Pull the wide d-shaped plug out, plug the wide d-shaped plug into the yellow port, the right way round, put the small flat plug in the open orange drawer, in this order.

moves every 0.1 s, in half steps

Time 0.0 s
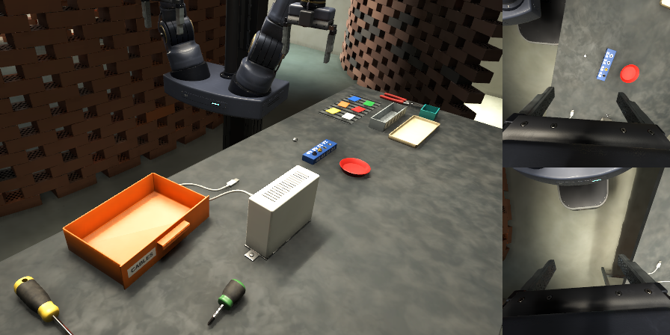C533 R440571534500600500588500452110e424509611 L543574497500600500588500452110e547511575

R499498504 L499498502
L496504492496496499500
L489514477492488499500
R499500502 L480524459488482498500
L477530445484476497500
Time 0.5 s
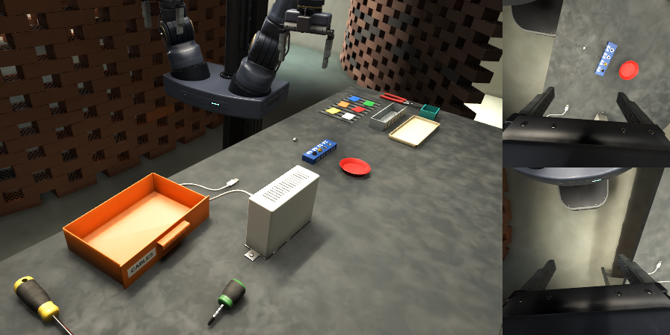C533 R440570534500600500588500452110e424509611 L540578491502600494592496461110e547511573

L475534438480472495500
L474536436480472497500
L472536435478472496500
L473536433478472496500
L474536436478472496500
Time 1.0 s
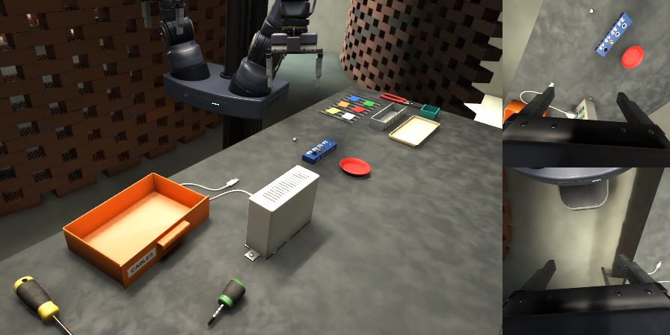C533 R440571534500600500588500452110e424509611 L533588473509597478599488487110e546513562

L476534436480470497500
L474534436480470497500
L475534434478472496500
L475536434478472496500
L476536436478470496500
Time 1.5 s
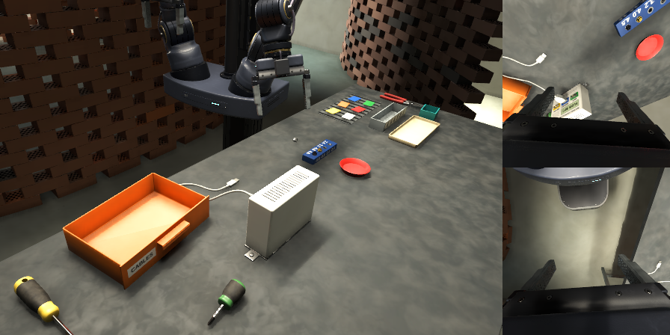C533 R440571534500600500588500452110e424509611 L527598455519591464598486516110e541516547

L476534436479470495500
L476534436479470495500
L476534436480472497500
L476534436480472497500
L476534436479472495500
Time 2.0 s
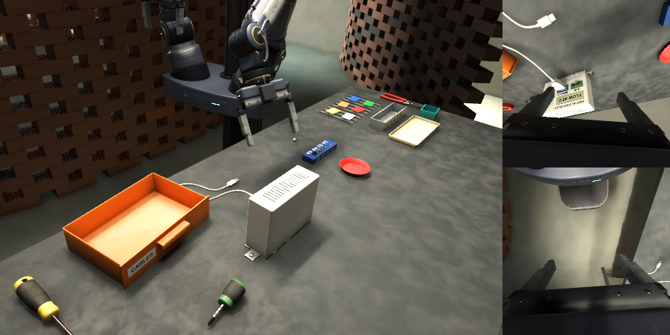C533 R440571534500600500588500452110e424509611 L520608437534583456589488544110e530523530

L476534436479472495500
L477534439478470496500
L477532439480470497500
L477532439480472495500
L478532441480474495500
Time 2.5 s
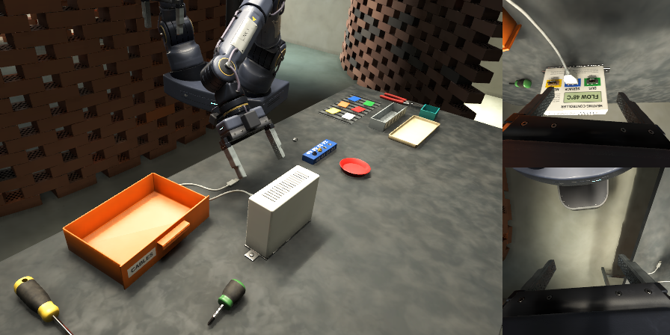C533 R440571534500600500588500452110e424509611 L514617420549573453573494568110e513538515

L479528450482476496500
L484522461484480497500
L491512478490488499500
L496504492
hold
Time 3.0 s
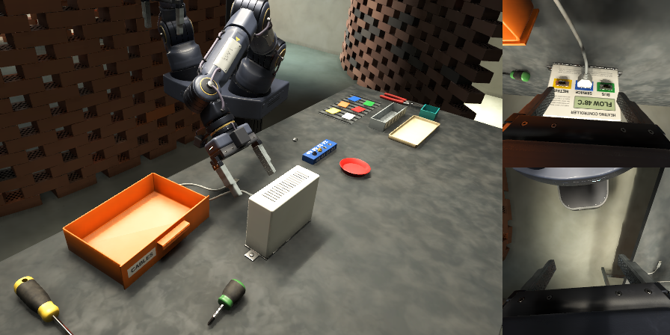C533 R440571534500600500588500452110e424509611 L511622413556568453564500577110e504550508

hold
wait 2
L499496502
hold
L501494503
L501496504
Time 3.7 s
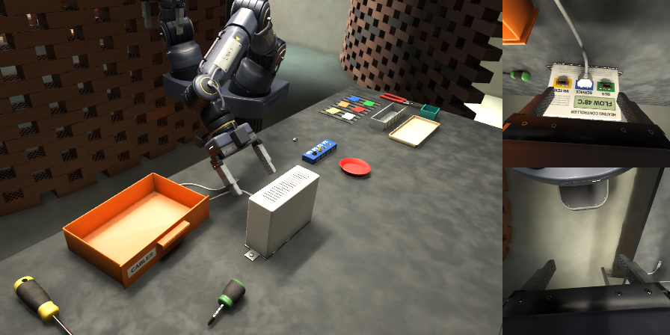C533 R440571534500600500588500452110e424509611 L512621413556568453564500576110e504550508

hold
hold
L507516492497500497460e502520488
L515534482496502494460
L517542481496502494460
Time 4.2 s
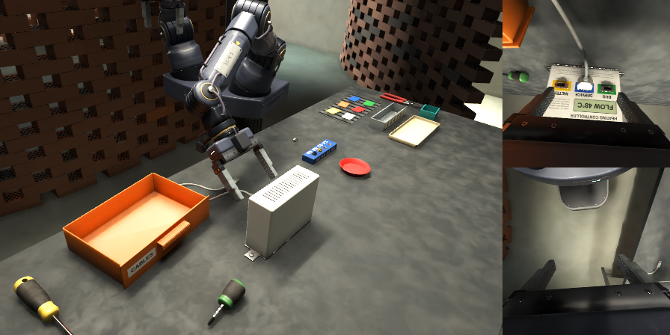C533 R440571534500600500588500452110e424509611 L513625411557567452565500576109e504553506

L514534486495502496500
L512532491497500497460
L508526494498500499470
L503514499
hold
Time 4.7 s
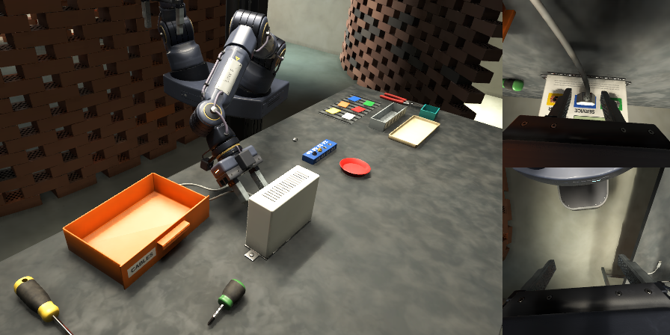C533 R440571534500600500588500452110e424509611 L516633408558564450565500576050e503559504

hold
L499498502500500500460
L499498502500500500460
L501498503500500500464
hold
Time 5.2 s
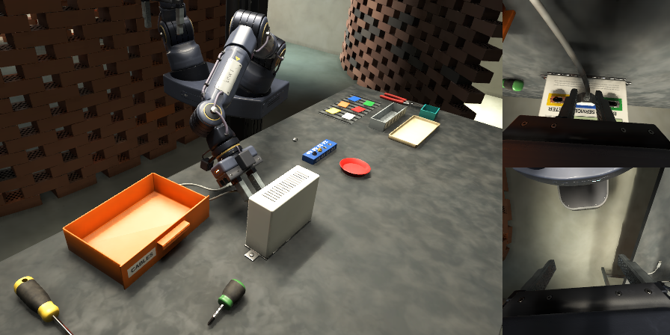C533 R440571534500600500588500452110e424509611 L516633408558564450565500576030e503559504

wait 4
L493498508
L489498513
L481498519
L475498523
R498498506 L464498517
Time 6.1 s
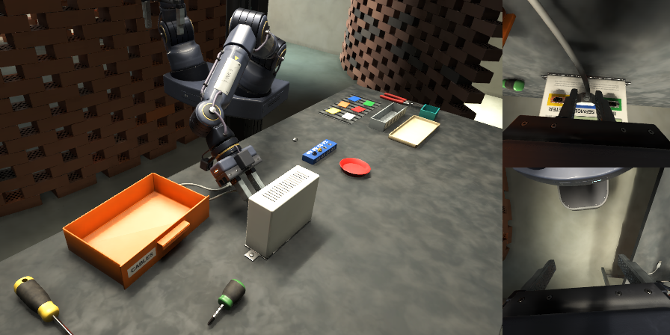C533 R440571534500600500588500452110e424509611 L515633408558564449565500576030e502558505

L457498502
L462498474
L465500460
R499500502 L475498464
L487496472
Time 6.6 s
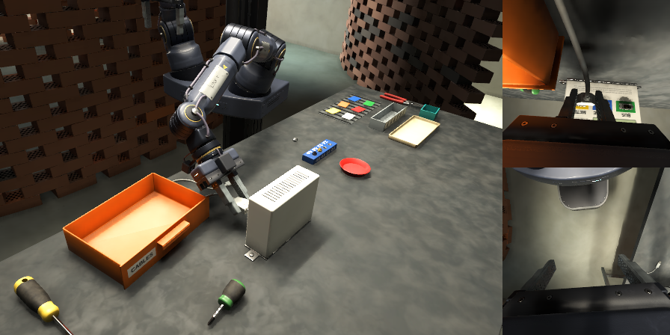C533 R440571534500600500588500452110e424509611 L505633403558565451565500576030e497569502

L498496480
L507498487
R501498503 L509498493
hold
hold
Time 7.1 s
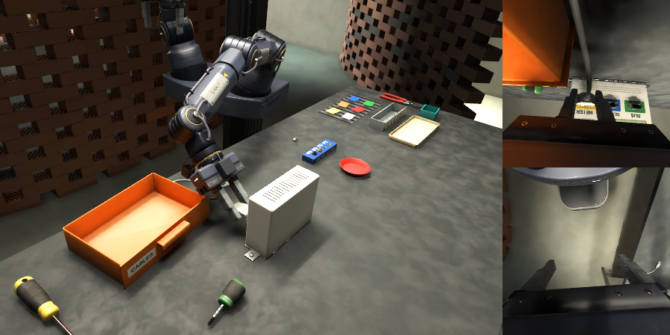C533 R440570534500600500588500452110e424509611 L505633399558565450565500576030e497576500

hold
hold
hold
L499496504
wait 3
L503498503
L506496500
L510496497
L510498495
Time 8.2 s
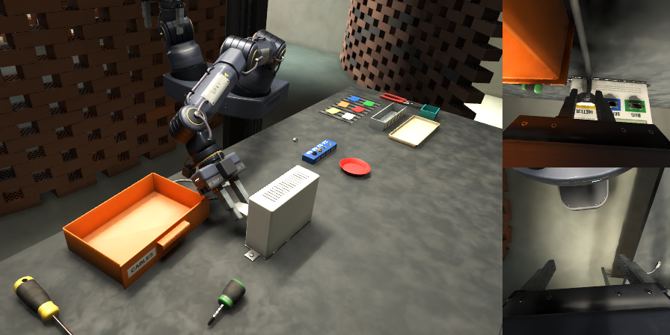C533 R440570534500600500588500452110e424509611 L506633399558565450565500576030e498576500

L513496494
L515498493
L519498488
L522498486
R502500501 L522498485
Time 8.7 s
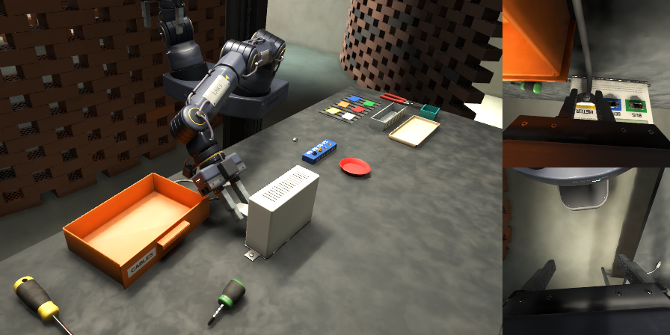C533 R439570534500600500588500452110e424509611 L507633399558565451565500576030e498579500

L519498488
L513498494
L506498500
L501498504
R501498503 L497498509
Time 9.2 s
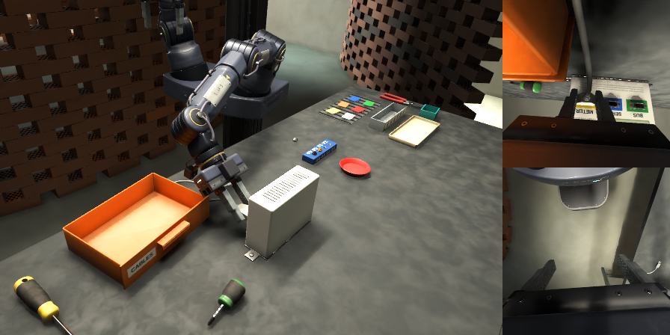C533 R440571534500600500588500452110e424509611 L507633398558565450565500576030e498577500

hold
hold
R499498504
L497496509
hold
L497496509500500500516
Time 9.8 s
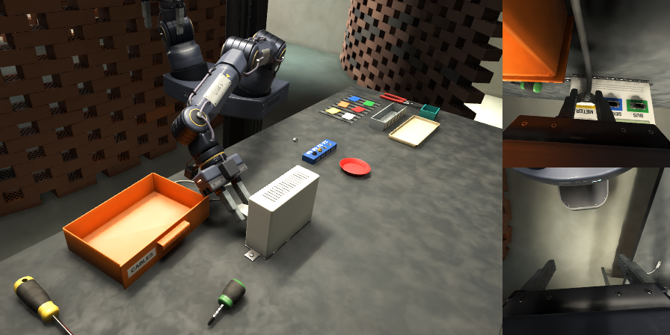C533 R440570534500600500588500452110e424509611 L507633398558564450566500576030e498576500

L497496508
L501496504
hold
R499500504 L498492506
L493474508
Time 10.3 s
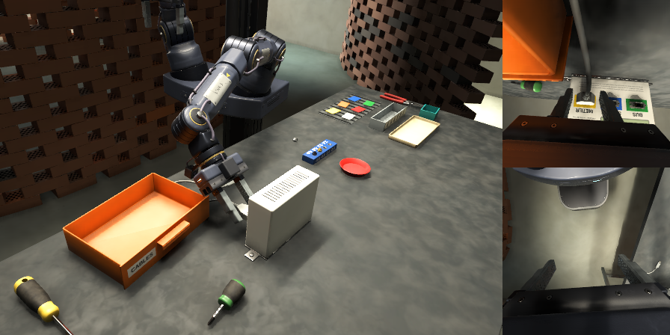C533 R440570534500600500588500452110e424509611 L507633398558564450566500575046e498575500

L489454513
L483444517503502499500
L480446521504506499500
L481460519510516501500
L482468515515524501500
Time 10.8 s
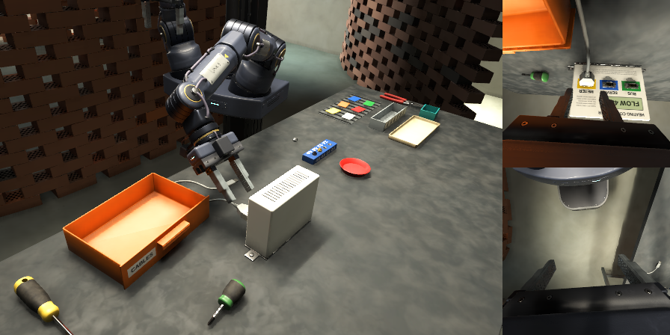C533 R440571534500600500588500452110e424509611 L503621402555566449570498572046e498564503

L482478515519528500500
L481482517519530500500
L483484519519530500500
L486488523521530501490
L489494526521530501500e536474506
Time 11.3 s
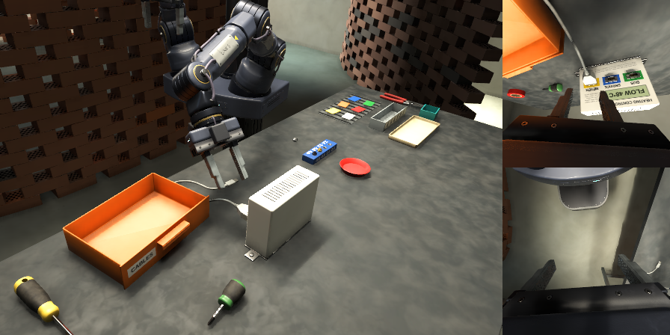C533 R440571534500600500588500452110e424509611 L498617406541575448586487549046e504553506

L492498529519530500500
L493502532518530502500
L494506534520530503500
L496510537521530501500
L496510535519530500500
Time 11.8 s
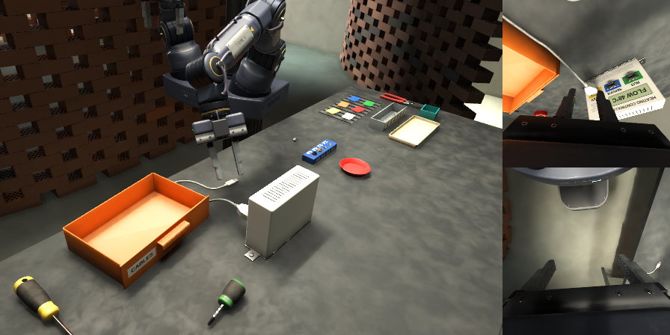C533 R440571534500600500588500452110e424509611 L497618413527584453595482524036e514546509

L498510535519530500500
L499510538521530501500
L497510537521530501500
L498510535519530500500
L498510535519530500500
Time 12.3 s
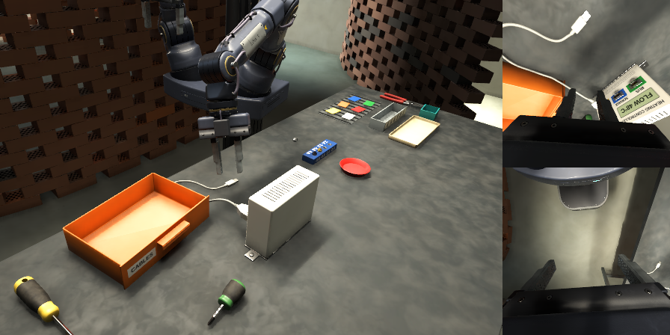C533 R440571534500600500588500452110e424509611 L496621422514592464598481490036e522543510

L499512538519530500500
L499510538520530503500
L499510538521530501500
L499510538521530501500
L497510539519530500500
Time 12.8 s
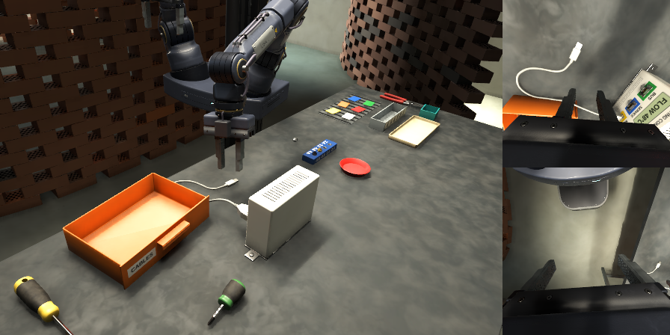C533 R440571534500600500588500452110e424509611 L496624432505597478591486461036e528544511

L501510539519530500500
L499508538519530500500
L500508536519530500500
L498508535518528502500
L500508530516522502500
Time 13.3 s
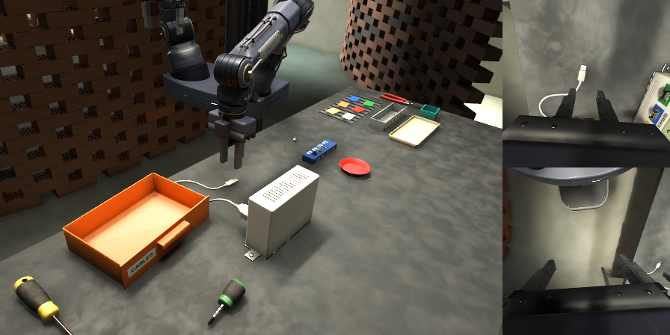C533 R440571534500600500588500452110e424509611 L496627441500600494577496436036e532545510

L500504523513518500500
L499500515
hold
L501498503
hold
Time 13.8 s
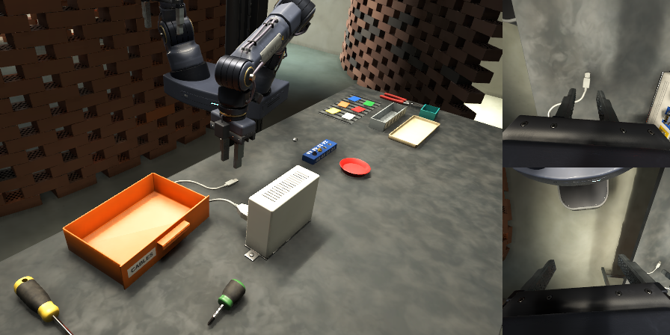C533 R440571534500600500588500452110e424509611 L496628444500600500571500430036e533546509

hold
hold
L497516501500502500500e503514491
L497536501500504500500
L497548501500504500500
L497544503500504500500
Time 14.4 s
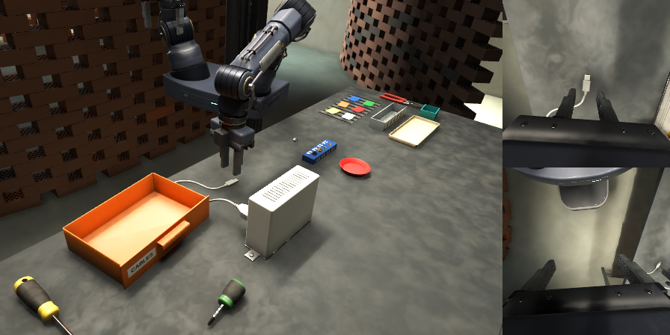C533 R440571534500600500588500452110e424509611 L496635443500600500570500428036e533549507

L499538504500504500500
L499532502
L499528502
L499524502
L499514502
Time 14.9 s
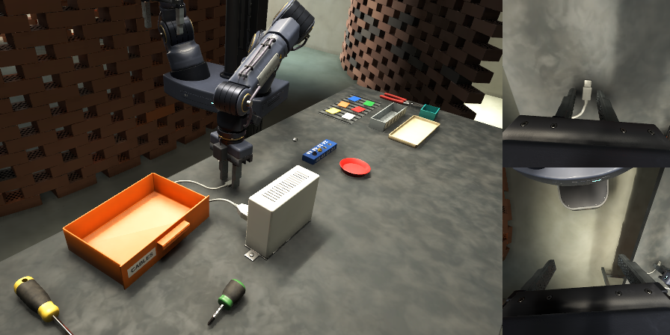C533 R440571534500600500588500452110e424509611 L496644443500600500569500427036e533553505

hold
hold
L499496502498500499464
hold
L499498502500500500500
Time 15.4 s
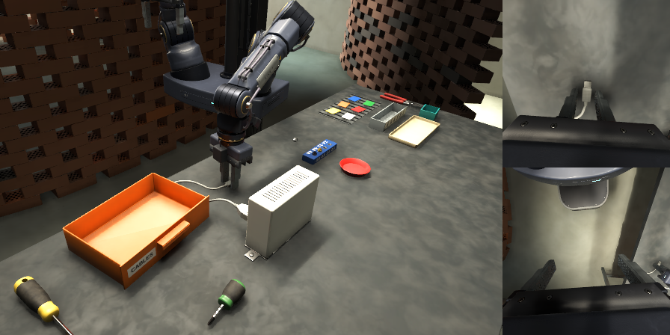C533 R440571534500600500588500452110e424509611 L496644443500600500569500427022e532553505

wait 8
L501500503
hold
hold
L499474502
L499448502
